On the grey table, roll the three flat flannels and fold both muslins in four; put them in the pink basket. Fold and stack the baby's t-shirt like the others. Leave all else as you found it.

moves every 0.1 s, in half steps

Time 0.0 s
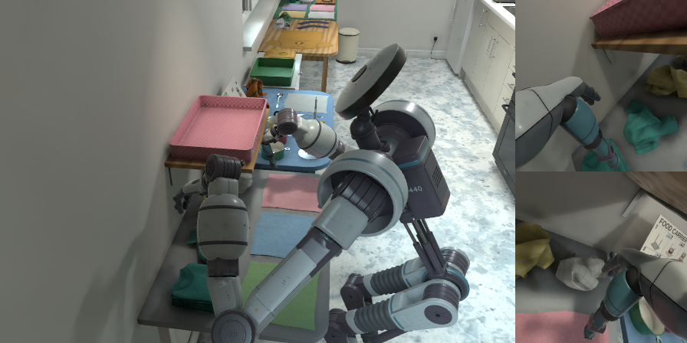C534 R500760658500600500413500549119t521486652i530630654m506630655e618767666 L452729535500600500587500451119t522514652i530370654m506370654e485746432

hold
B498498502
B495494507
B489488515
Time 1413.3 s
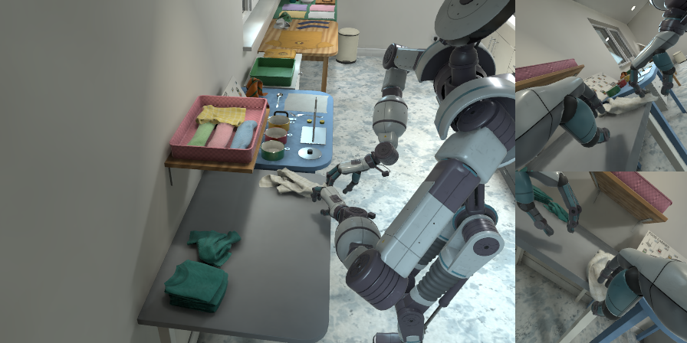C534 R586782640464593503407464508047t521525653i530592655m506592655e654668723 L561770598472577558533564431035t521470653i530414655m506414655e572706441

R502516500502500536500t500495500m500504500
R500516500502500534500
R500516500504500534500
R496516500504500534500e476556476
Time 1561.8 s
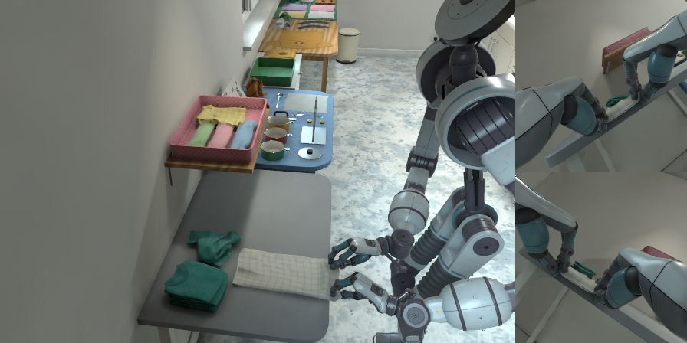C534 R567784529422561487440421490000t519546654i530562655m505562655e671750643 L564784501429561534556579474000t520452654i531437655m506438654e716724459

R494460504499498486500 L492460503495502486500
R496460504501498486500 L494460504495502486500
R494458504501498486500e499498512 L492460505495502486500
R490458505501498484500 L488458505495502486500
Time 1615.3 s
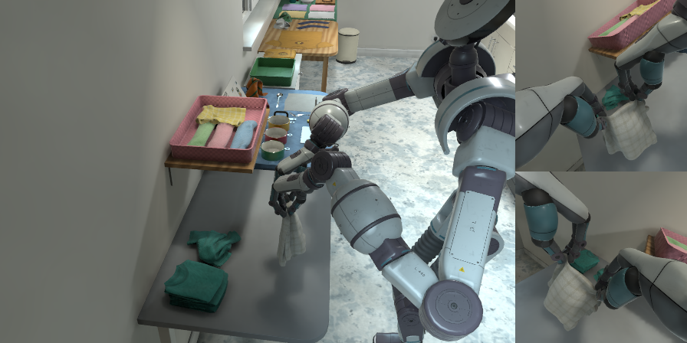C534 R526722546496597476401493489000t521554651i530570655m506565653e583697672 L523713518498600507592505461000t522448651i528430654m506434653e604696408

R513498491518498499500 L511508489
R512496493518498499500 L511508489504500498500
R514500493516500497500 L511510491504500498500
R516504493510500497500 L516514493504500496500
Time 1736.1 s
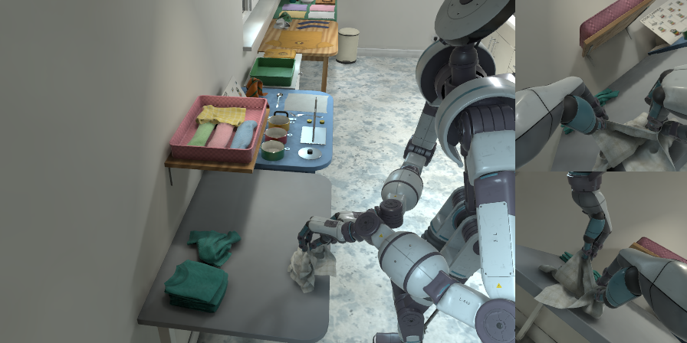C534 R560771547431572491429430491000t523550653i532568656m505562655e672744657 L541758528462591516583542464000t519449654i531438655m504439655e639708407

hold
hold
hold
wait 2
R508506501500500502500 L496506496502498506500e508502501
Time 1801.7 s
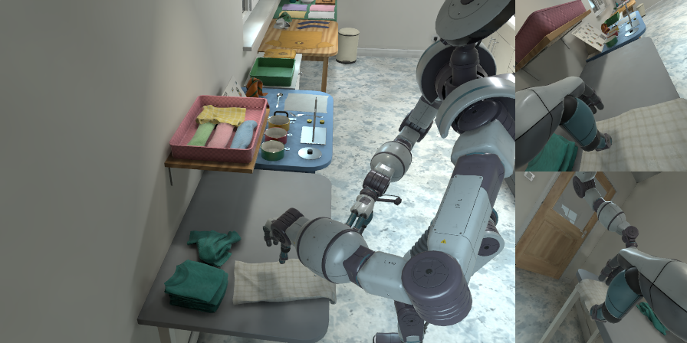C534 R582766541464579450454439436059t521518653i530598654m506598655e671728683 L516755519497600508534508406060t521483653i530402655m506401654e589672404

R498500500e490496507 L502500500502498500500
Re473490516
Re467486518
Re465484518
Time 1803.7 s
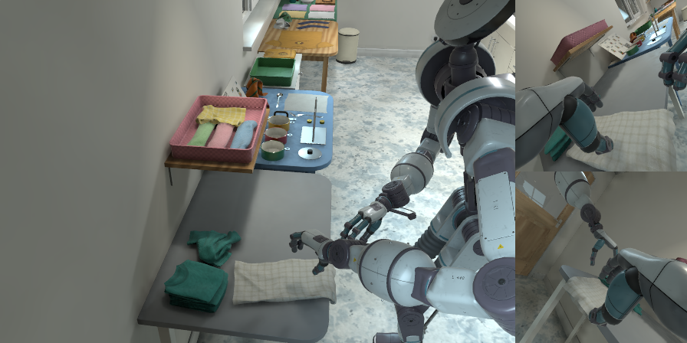C534 R583767540447574460442433454075t521510653i530606654m506606655e692735668 L539755509479594526554533423075t521489653i530395655m506394654e619662389

R502500498498506502500 L518502493504494504500e526500494
R504500496500506502500 L519502491504496504500e528502494
R502500498500506502500 L518500493504496504500e534510496
R502502498500506500500 L520504493504494502500e538514495
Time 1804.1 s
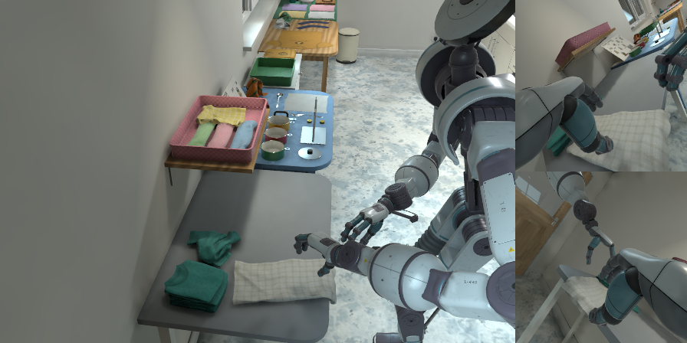C534 R584767539444573461441432457075t521510653i530606654m506606655e698736663 L543755508476593528556537426075t521489653i530395655m506394654e625663388

R500500496498506500500 L516500493504494504500
R502502498498506502500 L520502493504494504500
R504502498500508502500 L520502493504494504500
R504500498500508502500 L520502493504494504500
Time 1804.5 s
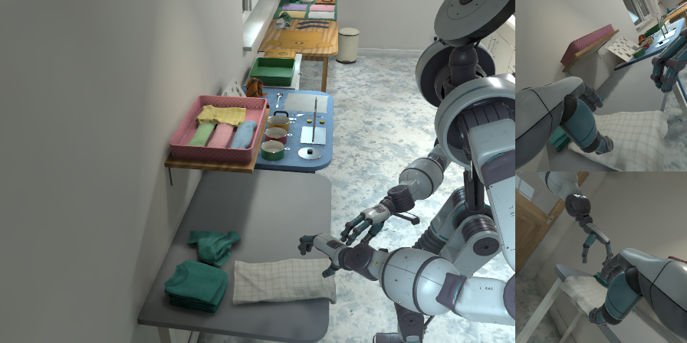C534 R584767539442573463439431460075t521510653i530606654m506606655e704736658 L547755506473591530558541430075t521489653i530395655m506394654e634666387

R502500496500506502500 L518502493504496504500
R500500498498506502500 L517502491504494502500
R500502496498508502500e533500462 L523504490506492504500
R504504494498512502500e541500453 L535508488508490505500
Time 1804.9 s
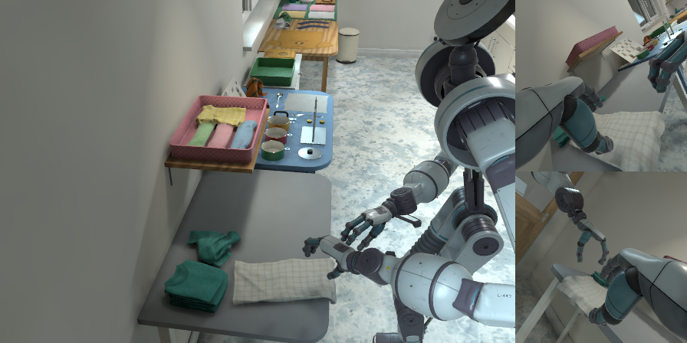C534 R584767538439571465438430464075t521510653i530606654m506606655e710737651 L551756504469589533560545434075t521489653i530395655m506394654e645670388

R504504494498514502500e542500447 L543510485511488507500
R506504494498512502500e526502466 L535508486508488505500
Re488504505 L518502493
Re460504537
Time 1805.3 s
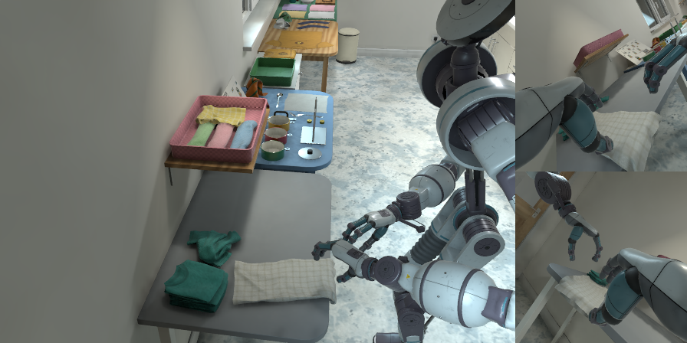C534 R585768537436570469437429469075t521510653i530606654m506606655e714737646 L557757502464587535563550440075t521490653i530395655m506394654e663678392

Re447504550
Re443504550
Re441504548
Re439502546
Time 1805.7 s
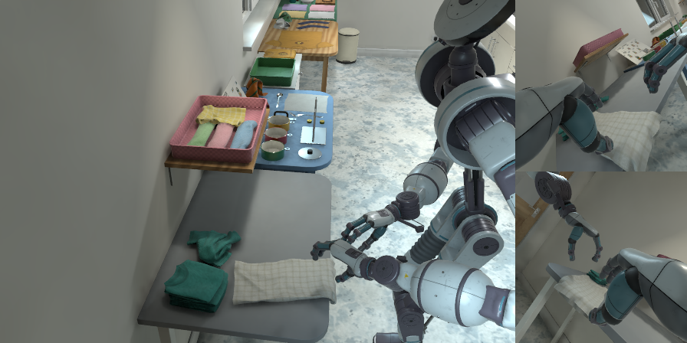C534 R584768537436570469437429469075t521510653i530606654m506606655e703738656 L556757502464587535563550440075t521489653i530395655m506394654e663678392

Re437500544
Re437498540
Re436498538
Re436496534
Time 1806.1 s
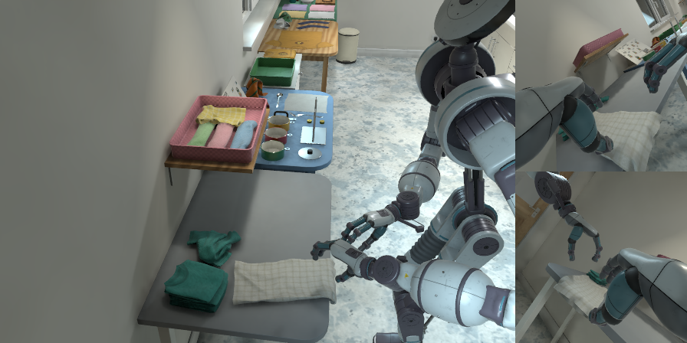C534 R584768537436570469437429469075t521510653i530606654m506606655e691738664 L556757502465587534563549440075t521489653i530395655m506394654e663678392

Re436496532
Re436494530
Re436494528
Re436494524
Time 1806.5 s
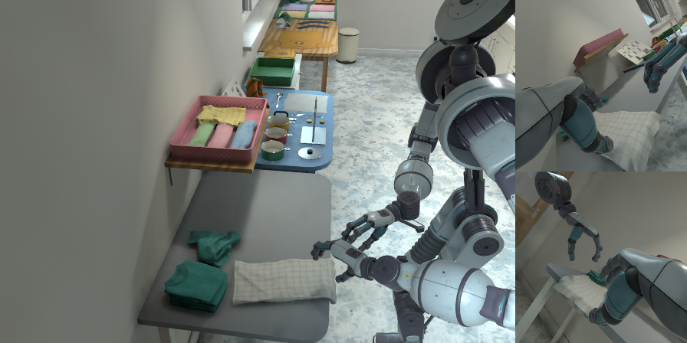C534 R585768537436570469437429469075t521510653i530606654m506606655e678737670 L556757502464587534563550440075t521489653i530395655m506394654e663678392

R498500500e435492522
Re439492518 L502502500t501501500i500499500m500499500
R500504496500506500500t500496500i500504500m500504500e466502498 L516510497502494506500t501505500i500495500m500496500
R501510492500512502500t500493500i500506500m500507500e498516476 L536520494507488512500t500507500i500493500m500494500
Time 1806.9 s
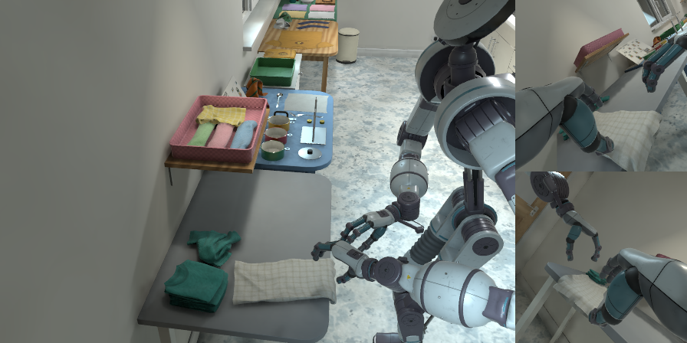C534 R584769537435570470436429471079t521508653i530608654m506608655e667736673 L557758502462586534563551442080t521492653i530391655m506392654e666680393

R505510488500516504500e517524461 L549526491511482515500i500495500
R507510489500518504500 L553530490509480515500
R501510488498518506500 L548534493509480515500
R497516490498518504500 L546538495509482513500
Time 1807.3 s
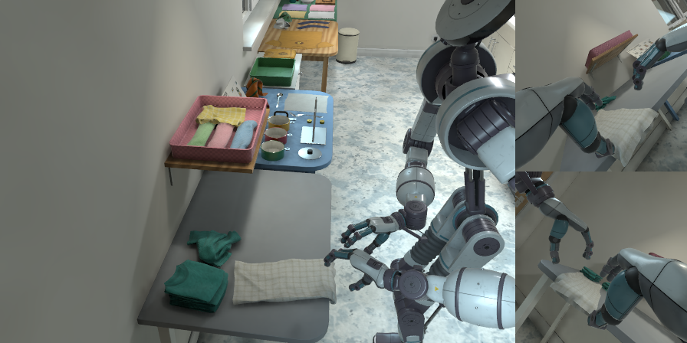C534 R585771535430568478436426479088t521504653i530611654m506612655e671740665 L567764500448578534564562454088t521497653i530388655m506388654e697695411

R497516488498518504500 L546540495511480515500
R501516486500520504500 L552540494511480517500e620544638
R501516484500522506500e500524448 L558544494511478519500e606534641
R501516484498522506500e481524451 L558546494511476519500e590528640
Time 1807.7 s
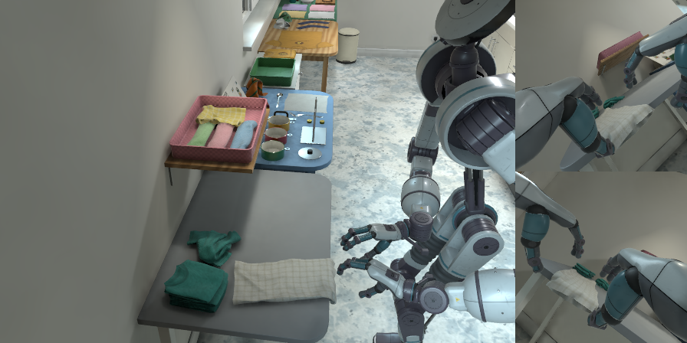C534 R584774533425565487436424489088t521504653i530612654m506612655e674745655 L577772499434568532561573469088t521497653i530388655m506388654e722704438

R499514488500516504500e480516467 L540534497509482511500e559518602
Re493508484 L514514499e523508545
R498500500
R500502500500500500500
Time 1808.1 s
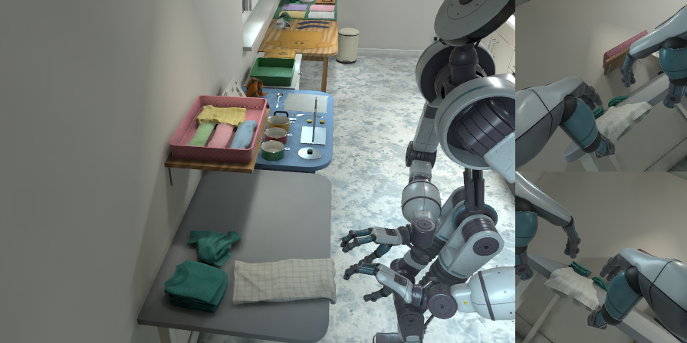C534 R584775532424564491436423492088t521504653i530612654m506612655e671747651 L580775498430565529560576475088t521497653i530388655m506388654e729706452

hold
hold
R490512497500498500500t500502500i500499500m500499500 L492512507500502502500i500501500m500501500
R478522494500498502500t501504500i500497500 L485522511502502504500t500499500
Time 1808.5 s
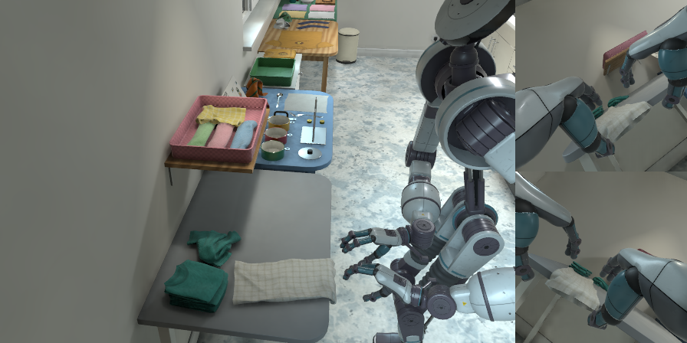C534 R583776532424564490437423492086t521505653i530611654m506612655e671747651 L579776499429564530559577474088t521497653i530388655m506389654e729707452

R471528492500498504500t500502500i500499500m500498500 L479530511502502504500t501491500i500506500m500503500
R473528492498498504500 L481528511502502502500t500498500i500501500m500501500
R475528492498496504500 L481528511500502502500t500494500i500504500m500503500
R473528492 L483528511500502502500t500503500i500498500m500499500
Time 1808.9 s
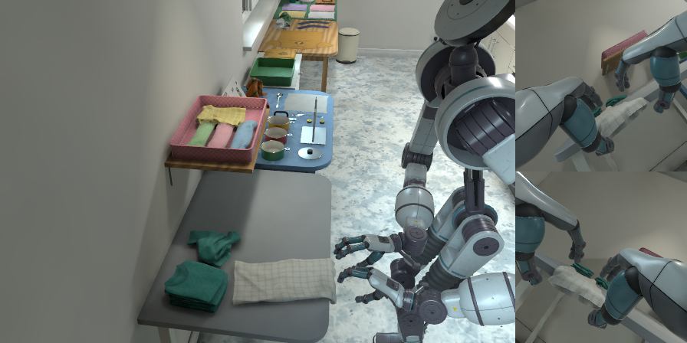C534 R577782530422561489439421491084t521506653i530610654m506611655e667748649 L575782502428562532557578474079t521491654i530392655m506391654e724713453

R474528494500498502500 L481528513502504504500m500499500
R476526494500498502500t500502500i500498500m500498500 L481528511t500501500i499500500m500501500
R478522498500498502500t500503500m500499500 L480522507i500501500
R478514500t500508500i500495500m500498499 L480512505
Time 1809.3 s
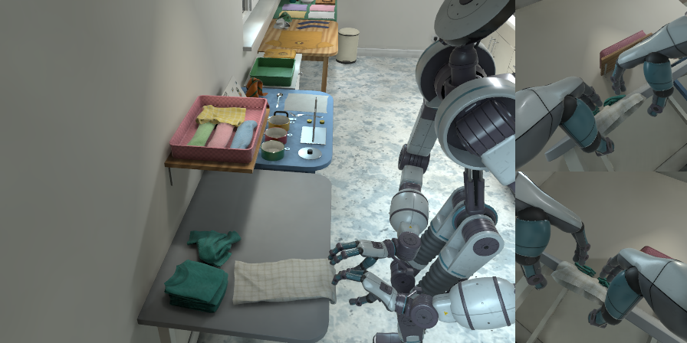C534 R572787529421560488441420490080t521508653i530608654m506609655e663749647 L571787504428561534555579475081t521493654i530391655m506392654e719719454

R480510503t500500501i500499500m500499500 L482510503500500500500
R480508503t500498500 L482510501
R480510503 L480510501
R480508503i500501500 L480508501
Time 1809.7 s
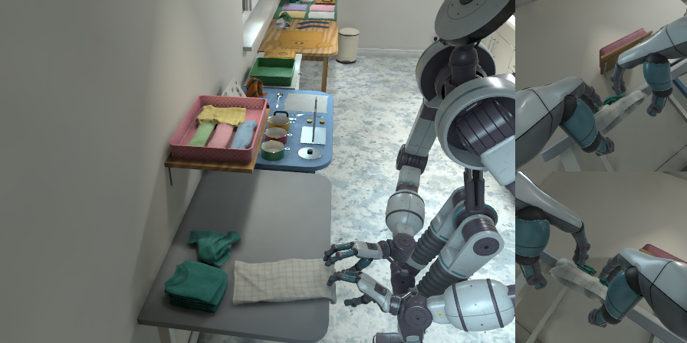C534 R568789529421560488441420490079t521508653i530607654m506609655e661749646 L567788504428561534555580475080t521492654i530391655m506392654e715722454

R480508503e482498501 L480510503
R480508503t500502500i500498500m500498500 L482508503i500501500m500502500
R480506503t500503500m500499500 L480504503t500501500i500499500m500501500
R482504503t501510500i500493500m500497500 L482502501t500493500i500505500m500502500
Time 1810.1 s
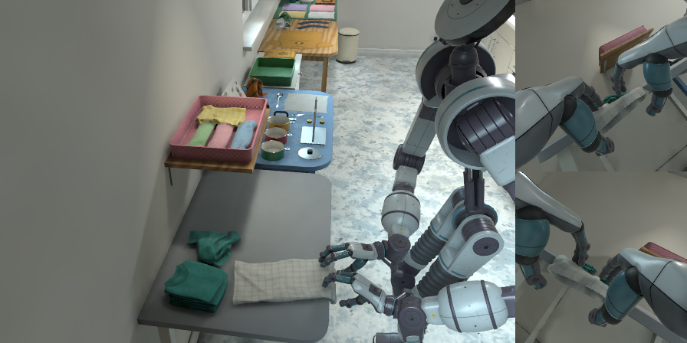C534 R564790530421560488441420490076t521510653i530606654m506607655e658749646 L563790505428561534555580475080t521492654i530391655m506393655e712724455

R482500503t500501500i500499500m500499500 L480500501t500500499i500501500
R482498503m500498500 L480500501t500498500i500502500
R480498503m500499500 L480500503t500491500i500507500m500505500
R480498503 L480500503t500499500i500501500m500501500
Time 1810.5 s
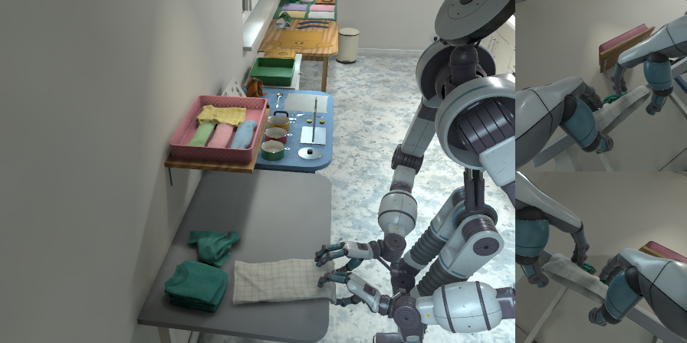C534 R560790531421560488441420490074t521511653i530605654m506605655e656749646 L559790505428561534555580475068t522485653i530398655m506396655e709726454

R482500503 L480500501
R484500503t500502500i500498500m500498500 L480498501t499500500i500501500m500502500
R490496501i500499500m500499500 L490496501t500496500m500502500
R500492500t500509500i500494500m500497500 L500492500t501487499i500509499m500504499
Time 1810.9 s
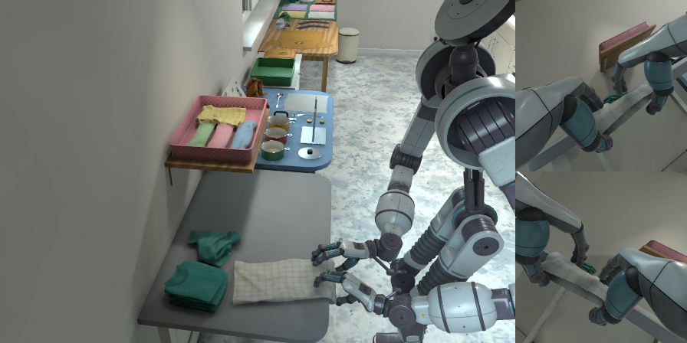C534 R557790531421560488441420490071t521512653i530604654m506604655e654749646 L556789506428561534555579474066t521484653i530399655m506398655e706728454

R508488499t500501500i500498500m500498500 L506488498t500499500i500501500m500501500
R508488501t500503500i500497500m500496500 L506488498t500501500i500501500m500501500
R508492501t500503500i500496500m500495500 L508492497t499502500i500501500m500504500
R508496499t500506500i500495500m500498500 L510494499t500495500i500504500m500501500
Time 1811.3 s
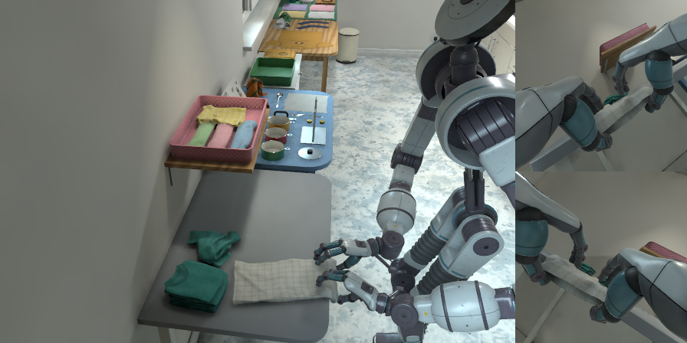C534 R559788531421560488440420490061t521518653i530598654m506599655e656749647 L558787505428561534555579474060t521482653i530402654m506401654e708726453

R508496499t501516498i500489499m500495499 L512494499t500499500i500501500m500501500
R508494499t500501500i500499500m500498500 L512494499t500498500i500501500m500501500
R508494499t500497500i500503500 L512496497t500502500i500499500m500502500
R508492497t499498500i500501500m500499500 L512496497t500499500i500502500m500501500
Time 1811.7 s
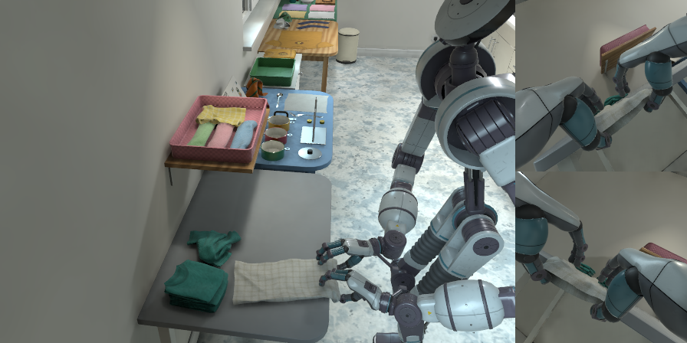C534 R561787531421560488441420490057t521519653i530596654m506597655e657749647 L560786505428561533555579474057t521480653i530403655m506402654e710725453

R508494499i500500501m500499500 L512494497t500497500i500504500m500504500
R508494499t500508499i500495500m500497499 L512494497t500497500i500502500m500501500
R506494502t501519498i500489499m500494499 L512492499t501487498i500507499m500504499
R506494500t500502500i500498500m500498500 L512492499t500499500i500503500m500502500
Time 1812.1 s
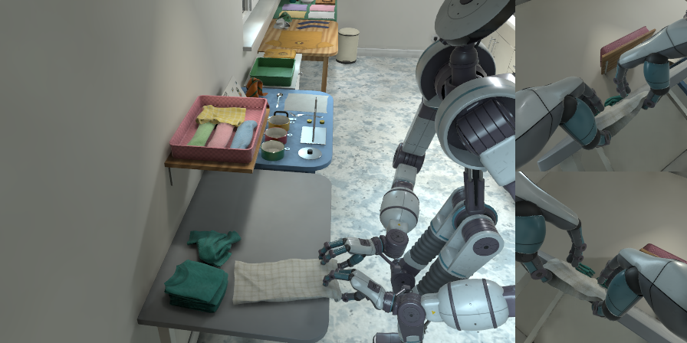C534 R562785531421560488440420490039t522530652i530588654m506592654e658748647 L563785504428561534555579474044t522472652i530409654m506405654e712723452

R504494500t500497501i500501501 L510492497t500499500i500502500m500504500
R504492500t499496501m500498501e494498504 L508494497t499502501m500504501
R504494500 L506494498t500495500i500503500m499500500
R504494500 L506494498t500501500i500501500m499500500
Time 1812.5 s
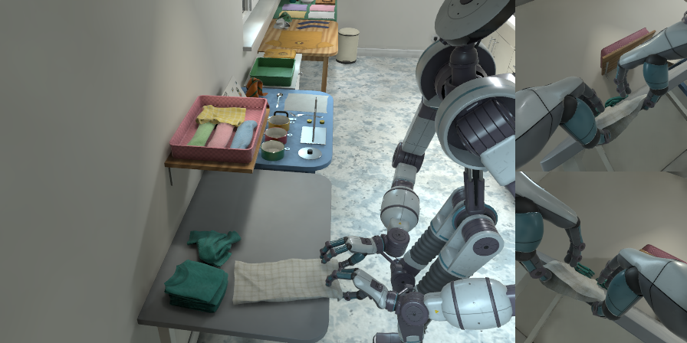C534 R563784531421560488440420490045t521526653i530591655m506591655e657748648 L564784504428561533555579474042t522472653i530411654m506408654e714721452

R502496500i500499499 Lt500501500m500501500
Li500499500
hold
hold
L506500500t500504500i500496500m500496500
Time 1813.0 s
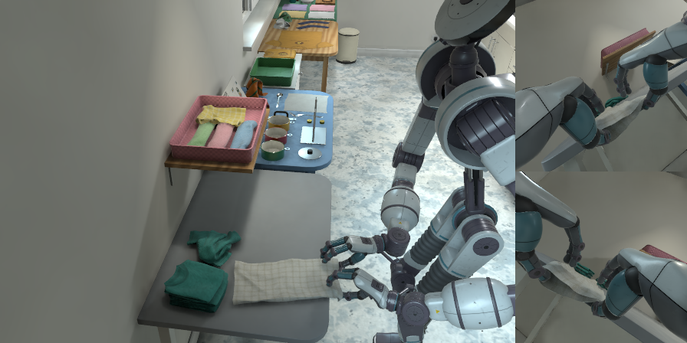C534 R563784531421560488441420490044t521526653i530590654m506590655e657748648 L565783504428561534555579474044t521474653i530410654m506409654e714721452

L512500499t500506500i500494500m500494500
L514500499
L514500499i500497500
L514500499
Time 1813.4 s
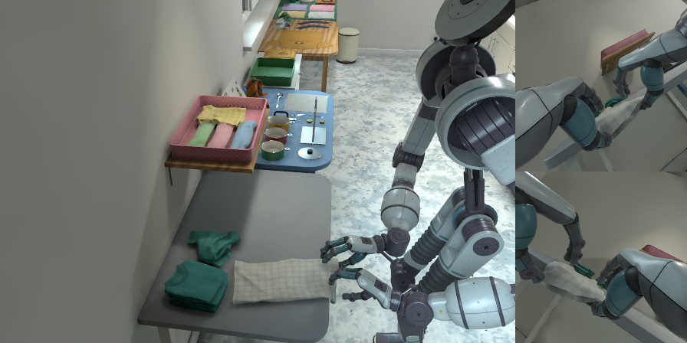C534 R563784531421560488441420490044t521526653i530590654m506590655e657748648 L568783504428561534555579475055t521479653i530404654m506404654e716720452

L514502499t500502500i500499500m500499500
L510506499t500505500i500496500m500496500
L508510501t500507500i500493500m500493500
L506512502
